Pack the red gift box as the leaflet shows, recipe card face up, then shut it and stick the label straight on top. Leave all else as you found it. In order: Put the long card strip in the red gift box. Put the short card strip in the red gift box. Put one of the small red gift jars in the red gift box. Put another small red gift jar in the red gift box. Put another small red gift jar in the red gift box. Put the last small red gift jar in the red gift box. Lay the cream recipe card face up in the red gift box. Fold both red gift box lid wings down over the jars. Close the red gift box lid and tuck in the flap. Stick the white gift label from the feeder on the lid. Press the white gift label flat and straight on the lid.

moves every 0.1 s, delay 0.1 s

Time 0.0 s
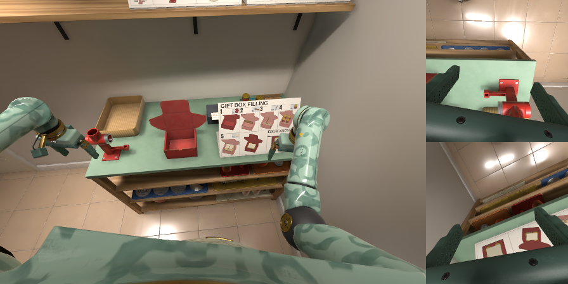C553 R569642335500600501401500511110e549603267 L375634335499600500401499511110e372569264 E506553

hold
R501499500
R506496502500498497500
R514490505501496492500
R523482509501494487500
R532474512501492481500
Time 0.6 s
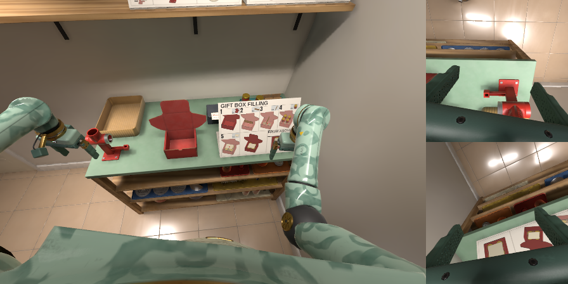C553 R572640336505600501400505508110e550603267 L375634335499600500401499511110e372569264 E506553

R540464515501490476500
R547452517500488470500e520492513
R552438517498488465500e524490515 L500499499
R554424516497489460500e526487516
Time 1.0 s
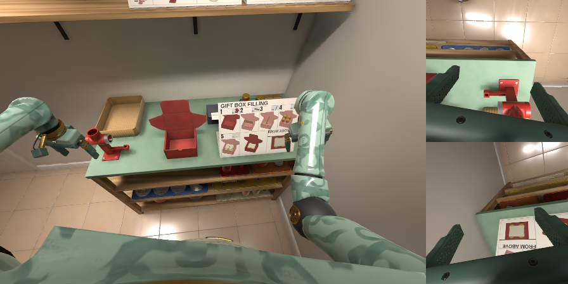C553 R588625342537593505407537494110e556600272 L375634335499600500401500511110e372569264 E506553

R552408513495491455500e528484517
R546393508493494451500e531482517
R535382500492498448500e533479516
R522372491490503445500e535476515
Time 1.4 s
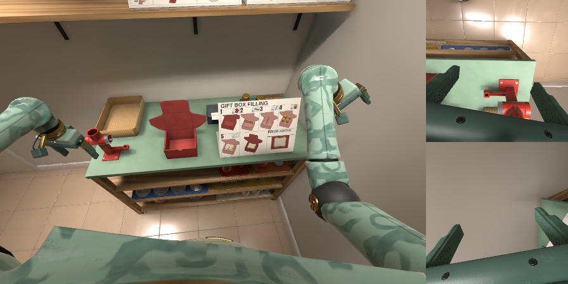C553 R609589347584554508448583480110e568593279 L375634335499600500401500511110e372569264 E506553

R504369480490510444500e537473513
R484372469490517443500e539470511
R464382460492524444500e540467508
R447399453495530446500e540466505
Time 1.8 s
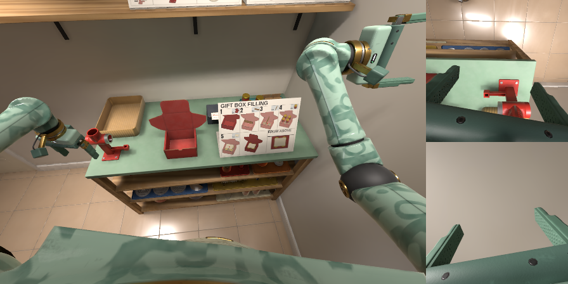C553 R612536340597478493519593467110e583583285 L375634335499600500401500511110e372569264 E506553

R433423450500535448500e540465501
R423448449505540451500e539463498
R417474450510543454500e538461494
R416500455516546458500e536459491
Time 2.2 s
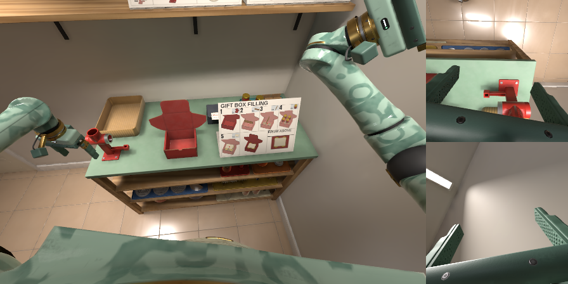C553 R586502320545421458556562445110e599568286 L375634335500600500401500511110e372569264 E506553

R420524462524548462500e532457490
R428544472534549467500e528453490
R443559485543546474500e523454489
R460566497551541479500e520454487
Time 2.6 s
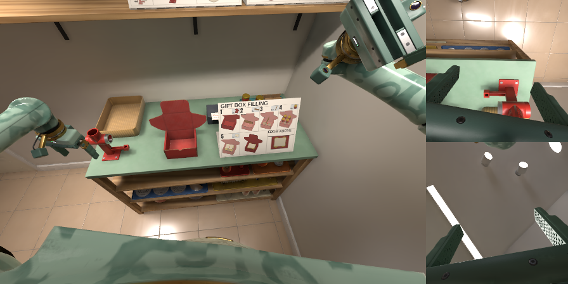C553 R553510304465436431542555428110e612551282 L375634335499600500401500511110e372569264 E506553

R479566508553532483500e515457488
R496562516554523485500e512461486
R511555522552515486500e510466486
R522548525548509487500e509470485
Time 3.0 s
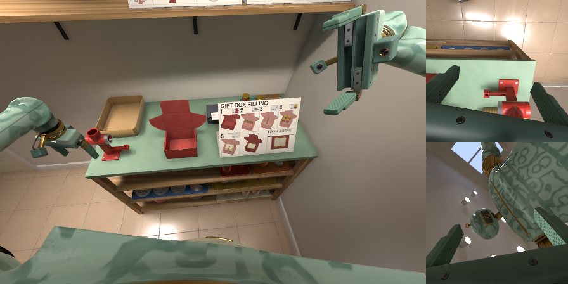C553 R542537306423502437531588465110e619534277 L375634335499600500401500511110e372569264 E506553

R528540525543504487500e507473486
R531532524537501487500e506478486
R531524521531499488500e505481487
R529518517525498489500e504486490
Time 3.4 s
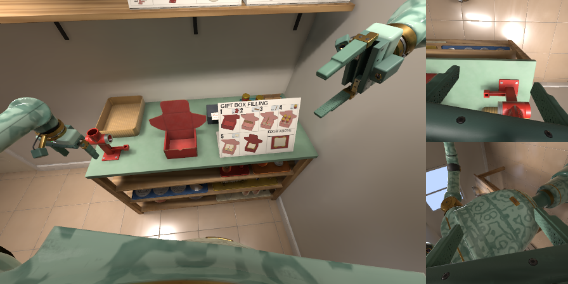C553 R553555316423550460546587519110e622523271 L375634335499600500401500511110e372569264 E506553

R524512513520497491500e504490490
R517508509513497494500e502493494
R510504505507498496500
hold
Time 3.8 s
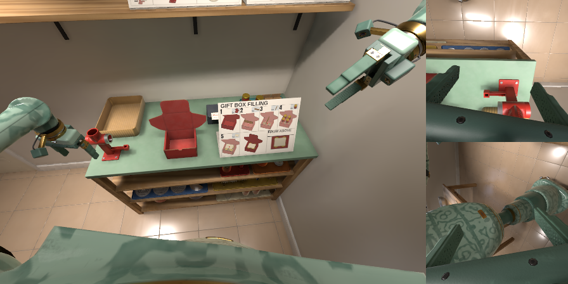C553 R564561322432568475555571544110e623519267 L375634335499600500401500511110e372569264 E506553

hold
R500500499
R500500499
hold
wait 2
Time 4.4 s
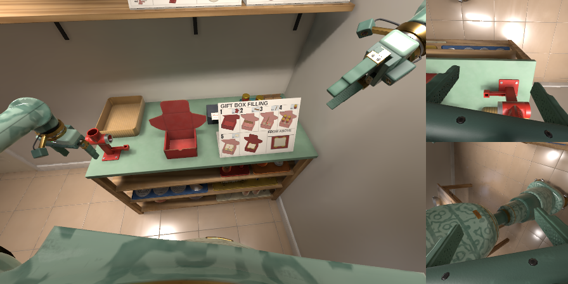C553 R565561323433570476556569546110e623518267 L375635335499600500401500511110e372569264 E506553

R500499499
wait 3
B500499502
B501496507
B503492515
B504488524
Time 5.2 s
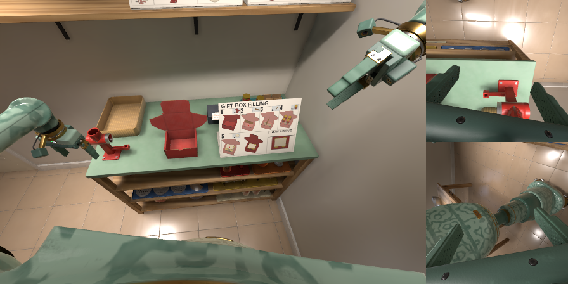C553 R565561323433570476556569546110e624518267 L375635335500600500401500511110e372569264 E506553

B506483532
B507479540
B508475548
B510472555
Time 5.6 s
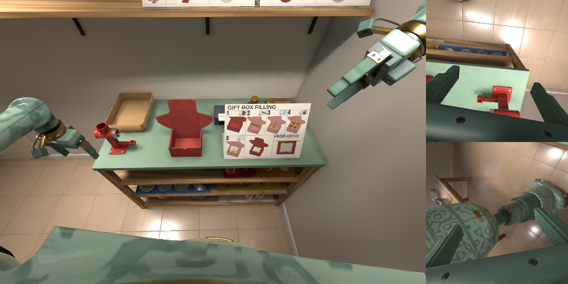C553 R565561323433570476556569546110e623518267 L375635335500600500401500511110e372569264 E506553

B512469561
B513466567
B514463572
B515461576
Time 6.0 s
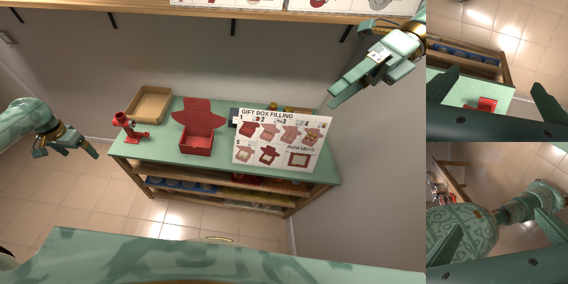C553 R565561323433570476556569546110e623518267 L375635335500600500401500511110e372569264 E506553

B515459580
R500500500 B516458583
B517457584
B517456586
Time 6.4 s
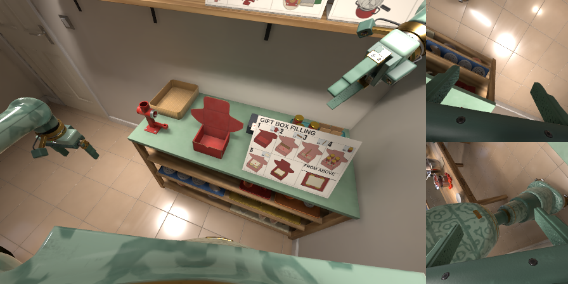C553 R565561323433570476556569546110e623518267 L375634335500600500401500511110e372569264 E506553

B517455587
B517456586
B517457583
B516458582
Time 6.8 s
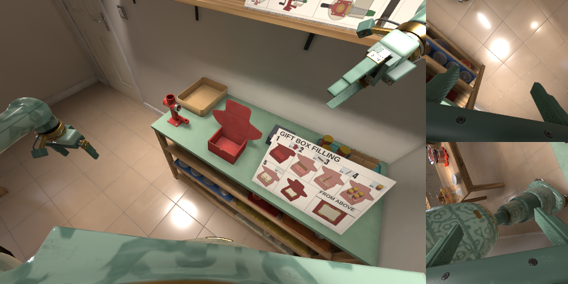C553 R564561323433570476556569546110e623518267 L375634335500600500401500511110e372569264 E506553

B515459580
B514462574
B514464569
B513467564
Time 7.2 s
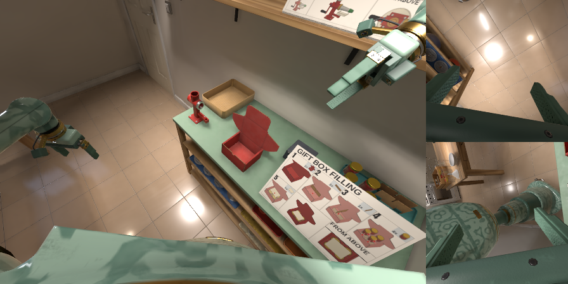C553 R564561323433570476556569546110e623518267 L375634335499600500401500511110e372569264 E506553

B511470559
B510473553
B508476546
B506481537
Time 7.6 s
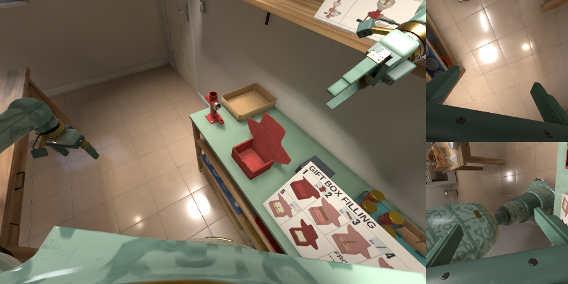C553 R564561323433570476556569546110e623518267 L375634335499600500401500511110e372569263 E506553

B505485529
B504489521
B502493513
L500500500
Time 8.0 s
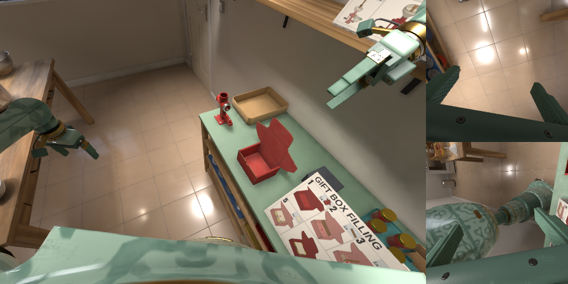C553 R564561323433570476556569546110e623518267 L375634335499600500401499511110e372569264 E506553

hold
hold
hold
hold
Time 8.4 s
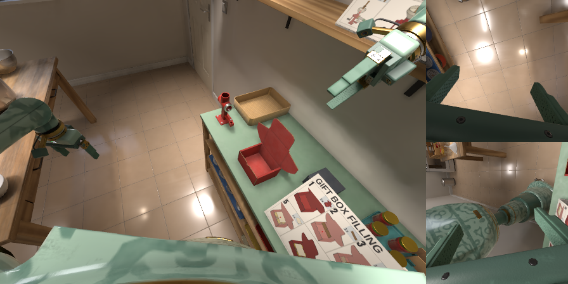C553 R565561323433570476556569546110e623518267 L375635335499600500401499511110e372569264 E506553

hold
hold
hold
E496499
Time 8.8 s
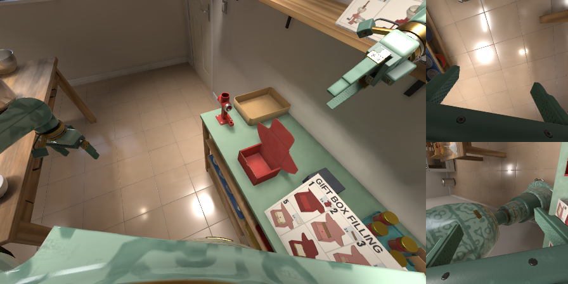C553 R564561323433570476556569546110e623518267 L375635335499600500401499511110e372569264 E506553

E478496
E448490
E413483
E383476
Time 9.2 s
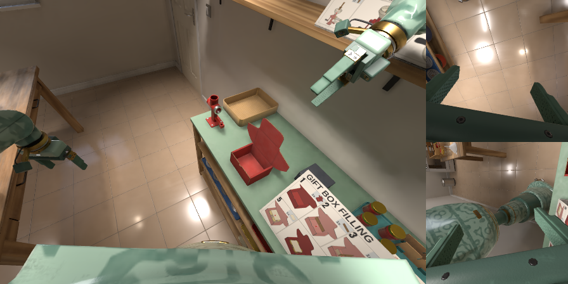C552 R553562329436570468550569553110e618519281 L364635319500600500400499500110e369569248 E500552

E365473
E363472
E375475
E401480
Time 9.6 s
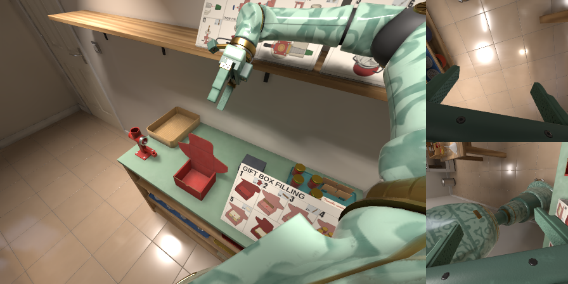C545 R494564342462570440515569571110e575521334 L337637235500600499415500448110e378572177 E468545

E437487
hold
hold
hold
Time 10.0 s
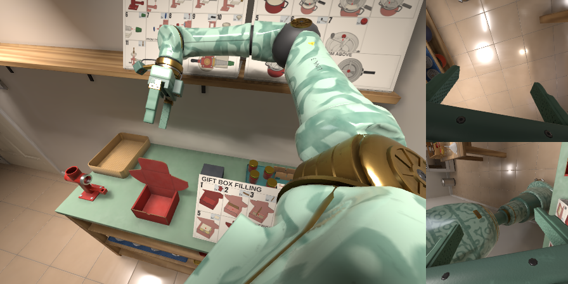C542 R463565335480570432495569572110e543522350 L342638189500600499432499426110e397573145 E452542

hold
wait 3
R500502500e500506501 L500502500
R500506500e501514502 L500506500e498503499
R501511500e501521502 L501512500e498506498
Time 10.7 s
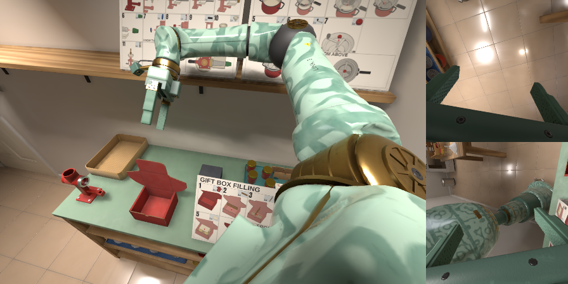C542 R462565335480570432495569572110e542523351 L342639188500600499433499426110e398573144 E452542

R501516500e501526503 L500516500e498511498
R500521500e501530503 L500520499e498515499
R500525500e501532503 L500524500e498518500
R500527500e501532503 L501527500e498520501
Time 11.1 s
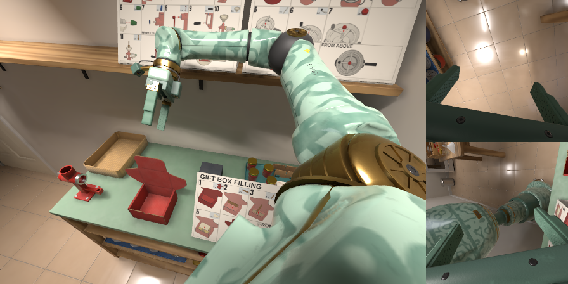C542 R463566335481570432495569572110e543527351 L342639188500600499433499426110e397571144 E452542

R500523500e500528502 L501523500e498519500
R500521500e500527502 L500521499e498518499
R501521499e500527502 L500521499e498518499
R501522499e501527502 L500522500e498519500
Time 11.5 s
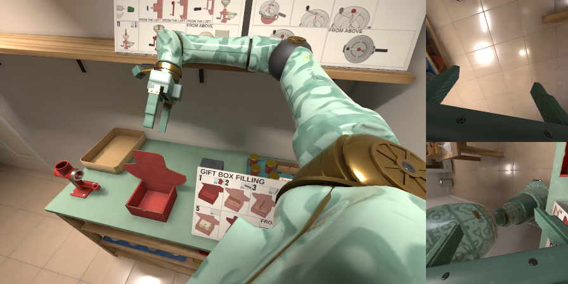C542 R463567334481570432495569572110e544530351 L343640187500600499433499426110e398570143 E452542

R500520500e500526502 L500520500e498518500
R500519501e500525502 L501519500e498517499
R500520500e500525502 L501520500e498517499
R501521500e500525502 L501521500e498518500
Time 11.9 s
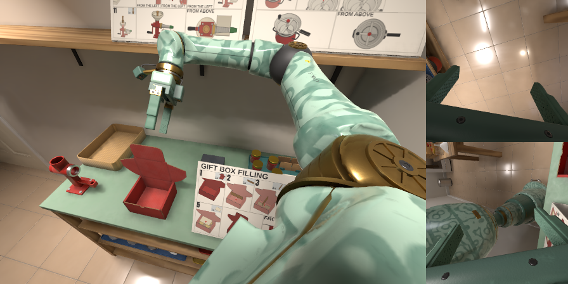C542 R464567333481570432495569572110e545534352 L344641186500600499433499426110e398570142 E452542

R500520500e500524502 L500520499e498516500
R500517500e500522502 L500517499e498514500
R500516499e500520502 L500515500e497513500
R501517500e500520502 L501516500e497514500
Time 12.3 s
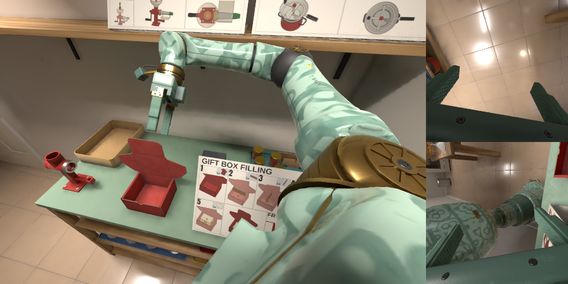C542 R466568332481570432495569572110e546535351 L345641185500600499433499426110e399568140 E452542

R501517500e500522502 L501518500e497515500
R500517500e500522502 L500518499e497515500
R500519500e500523503 L500519499e497515500
R500519500e500524503 L500519500e497516500
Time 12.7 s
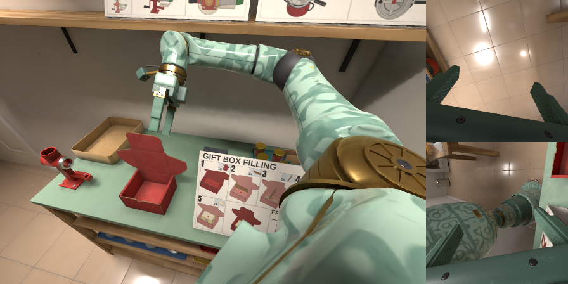C542 R467567331481570432495569572110e548536351 L347641184500600499433499426110e399566139 E452542

R501520499e500525503 L500520500e497516500
R501519499e500525503 L500518500e497515500
R501517500e500524503 L501517500e497513499
R500518500e500525503 L501519500e497514500
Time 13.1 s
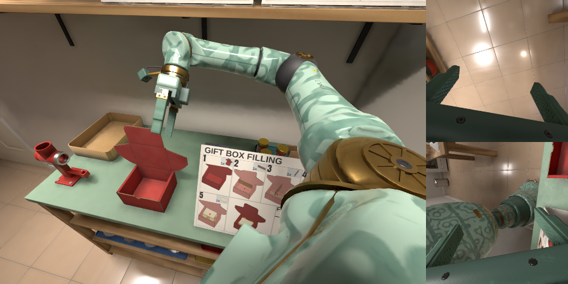C542 R469567329481570432495569572110e550538351 L348641182500600499433499426110e400564137 E452542

R500518500e500525503 L501519499e497513500
R501515499e500523503 L500514499e497510499
R501510499e500521503 L500510500e496507499
R501506499e499515502 L500505500
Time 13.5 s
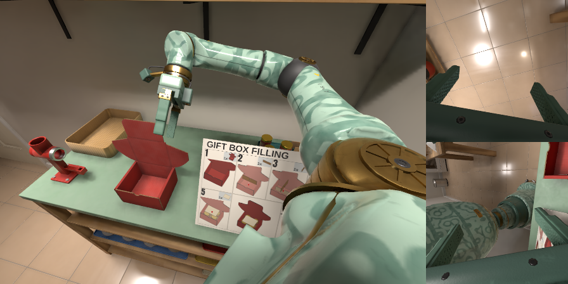C542 R471566328481570432495569572110e551540350 L350640181500600499433499426110e401561135 E452542

Re499507501
hold
hold
R500500500
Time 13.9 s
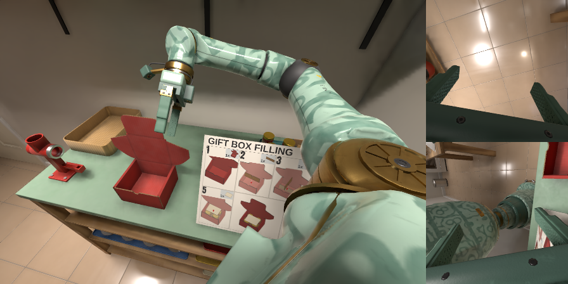C542 R472564327481570432495569572110e552541350 L351638180500600499433499426110e401558133 E452542

hold
R506500503501501500460
R515499509502501499460
R527500517503501498460
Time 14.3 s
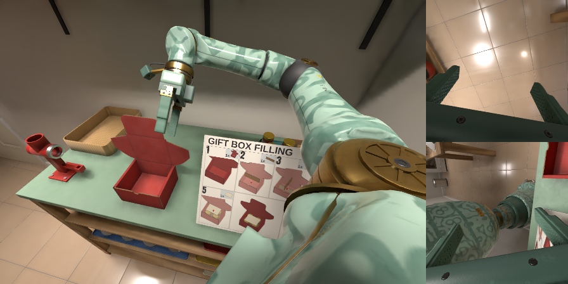C542 R473565327480571432495569573098e553541350 L351638180500600499433499426110e401558134 E452542

R538503525505501497460
R545506529506501496500
R548508529506501495500
R548512528507502495500
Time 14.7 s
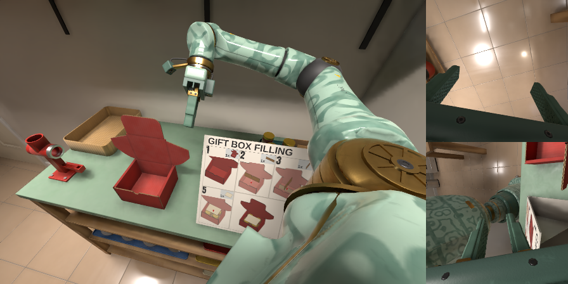C542 R487566336482575437499564577029e564539347 L351638180500600499433499426110e401558134 E452542

R547514528507502495500
R548516527507501495500
R547518526507501495500
R547520526507501495500
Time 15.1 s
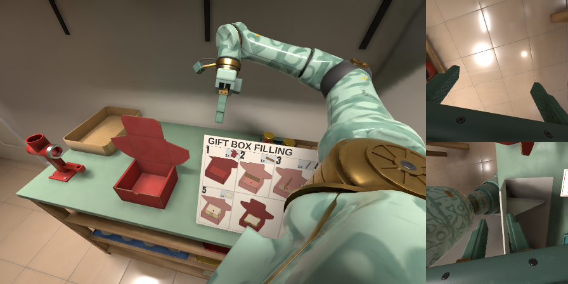C542 R506571348485582444505557582029e576539342 L351638180500600499433499426110e401558134 E452542

R548521527507501494500
R548522526507501494500
R547522525507500494500
R547522525507500494500
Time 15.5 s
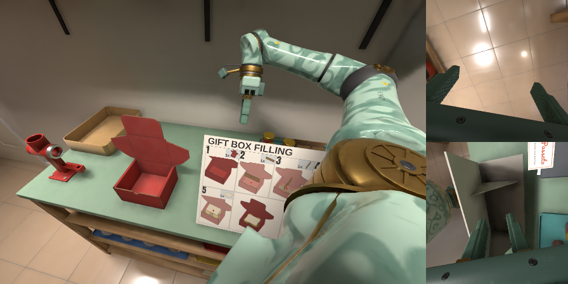C542 R526580359489587453510548587029e585540336 L351638180500600499433499426110e401558134 E452542

R547523526508501493500
R547523525508501493500
R547522524508500493500
R549522524507500493500
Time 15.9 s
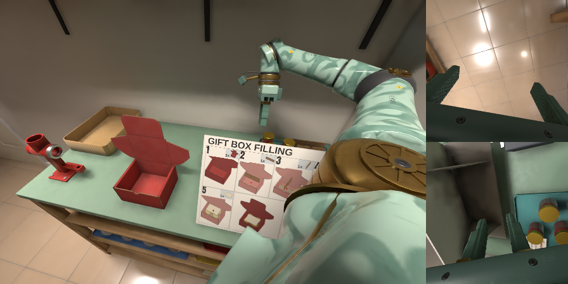C542 R545589369496592461515539591029e591541332 L351638180500600499433499426110e401558134 E452542

R549521523507500493500
R550521523507500494500
R549520522507500494500e506503496
R550520522507500493500e505503496
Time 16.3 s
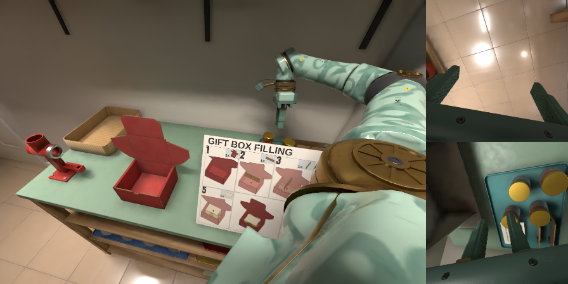C542 R565598378504595470518529594029e594540329 L351638180500600499433499426110e401558134 E452542

R550519521507500493500e504502498
R550519521507500493500e501501500
R550520520508500493500e499502502
R550522520508499492500e497503502
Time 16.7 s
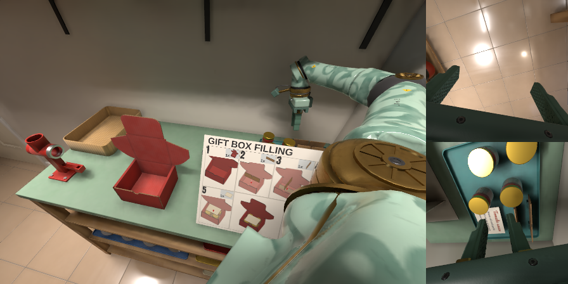C542 R586606387513597478521519596029e595541329 L351638180500600499433499426110e401558133 E452542

R549525519509499490500e496503503
R538526516509500491500e496503503
R523524510508500493500e497503502
R510518505505499496500e498502500
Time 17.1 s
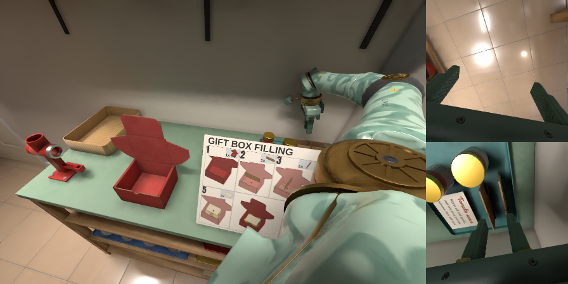C542 R605616394524596489522506597029e593542330 L351638180500600499433499426110e401558133 E452542

R503509502503499498500e500501499
hold
hold
R500499500
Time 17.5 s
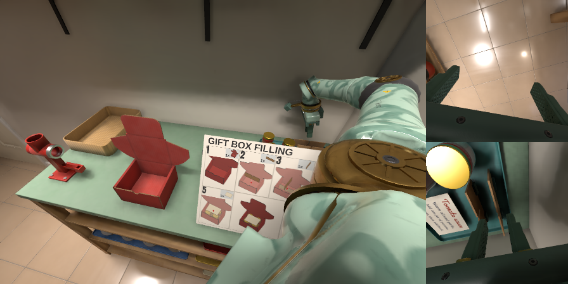C542 R608621395528596494521500598029e593543331 L351638180500600499433499426110e401558133 E452542

R500503500
R499509500
R499515500
R499520500
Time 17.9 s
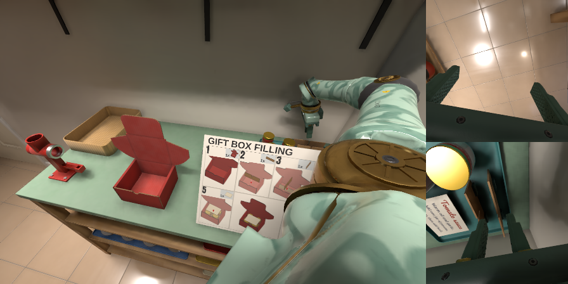C542 R608623395528596494521500598029e592544331 L351638180500600499433499426110e401558134 E452542

R499521500
R499519500
R500515500
R500511500
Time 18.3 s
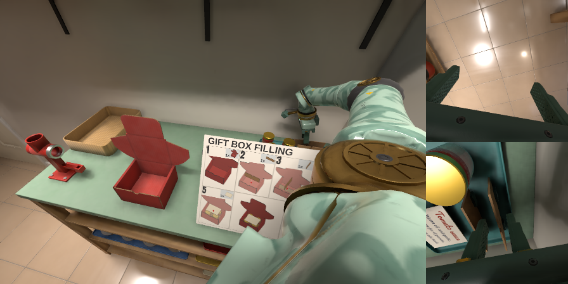C542 R607631395528596494521500598029e588546334 L351638180500600499433499426110e401558133 E452542

R500507500
hold
hold
hold
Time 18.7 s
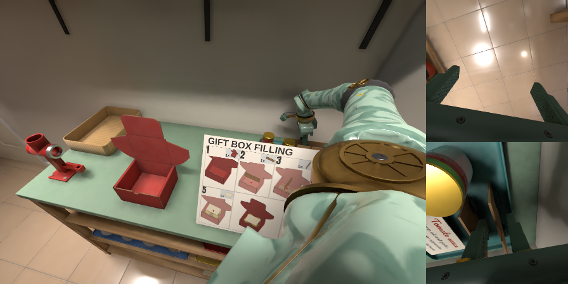C542 R607634395528596494521500598029e586547335 L351638180500600499433499426110e401558133 E452542

R500500499500501500470
hold
R500500500500500500500
hold
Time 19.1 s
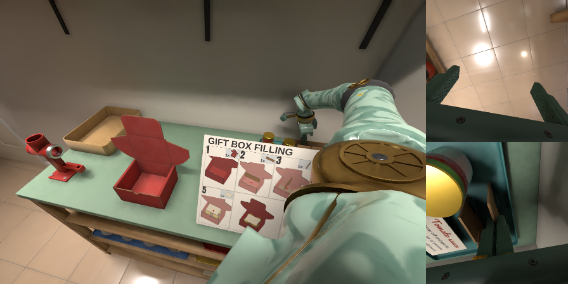C542 R607634395528596494522500598002e586547335 L351638180500600499433499426110e401558133 E452542

hold
hold
R500494499
R501486499
R501471500
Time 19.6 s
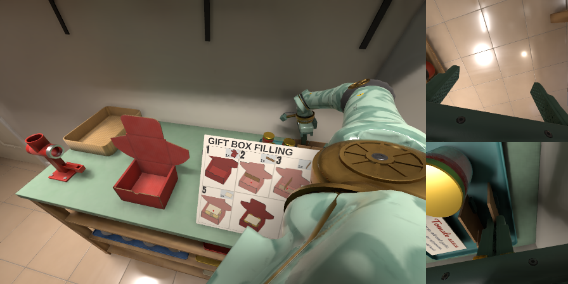C542 R607634395528596494522500598002e587546335 L351638180500600499433499426110e401558133 E452542

R498460500501499500500
R490454500505498499500
R481453501509497499500e526494475 Le500499500
R467460500509496500500e518497481
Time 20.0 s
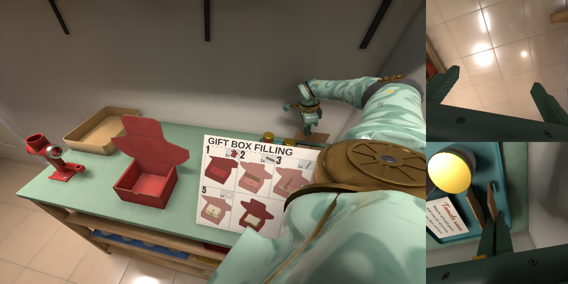C542 R605619395529596497520497598002e595542329 L351638180500600499433499426110e401558133 E452542

R454472499506495501500e507499492
R447483497503495502500
R444489495502496503500
R443493492501496503500
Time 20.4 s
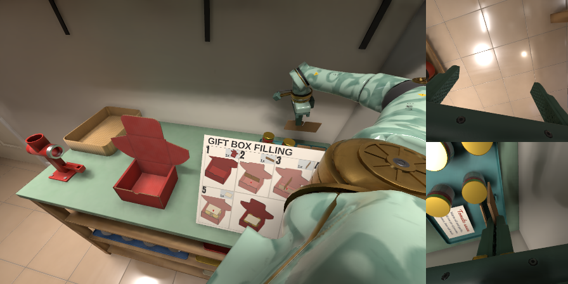C542 R588606395527596509514487598002e599542324 L351638180500600499433499426110e401558134 E452542

R444495491500496503500
R443496489499496503500
R444496488499496503500
R445494485499495503500
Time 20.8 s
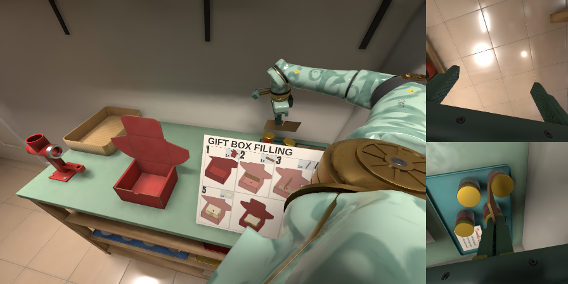C542 R565604392523597511509486599002e595541328 L351638180500600499433499426110e401558134 E452542

R446493483499495502500
R447490481499495502500
R449488479499495501500
R451486477499495501500
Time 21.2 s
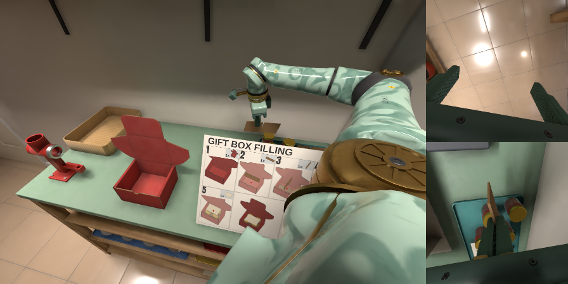C542 R545601386520597512503487599002e588541334 L351638180500600499433499426110e401558134 E452542

R452484476500494500500e476497517
R453482475500494500500e474494516
R454480474500495500500
R456481472500495499500
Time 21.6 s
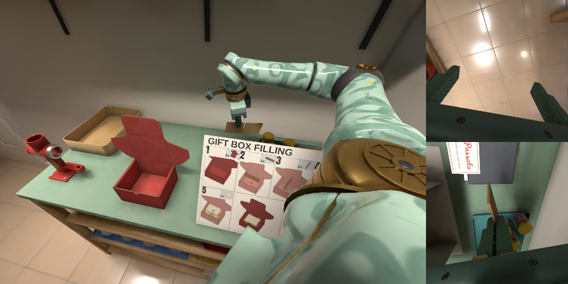C542 R522594376519597514494487599002e579540341 L351638180500600499433499426110e401558134 E452542

R456480472500495499500
R456479471500495498500
R456480471500496498500
R456481471500497498500e456482509
